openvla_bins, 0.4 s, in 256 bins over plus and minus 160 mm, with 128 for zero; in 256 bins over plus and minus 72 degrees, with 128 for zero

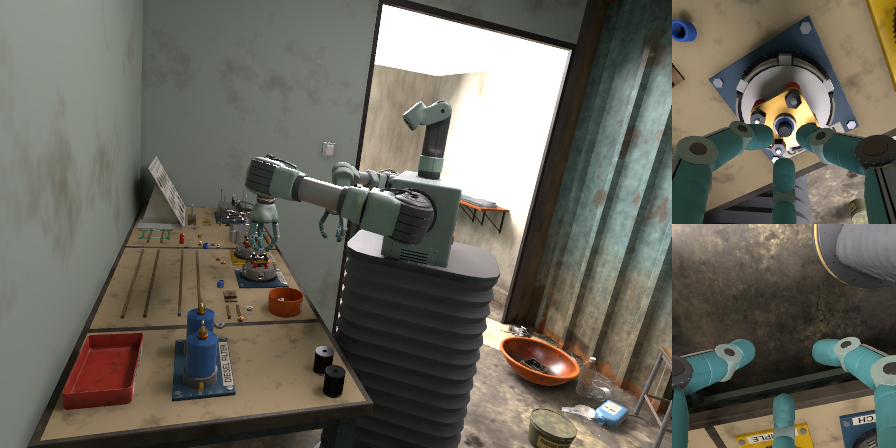R -7 45 1575, -13 96 24, -43 16 -89, 50, tips 0 -33 147, 28 16 147, -28 16 147. L -248 74 1361, -13 96 24, -32 -27 91, 22, tips 0 19 146, 16 -9 146, -17 -10 147. Base. Camera 550, 13 -96 -24

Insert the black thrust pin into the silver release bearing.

128 128 128 128 128 128 90 128 128 128 128 128 128 128 128 128 94 92 105 128 128 128 126 128 142 128 140 121 129 117 121 128 128 128 128
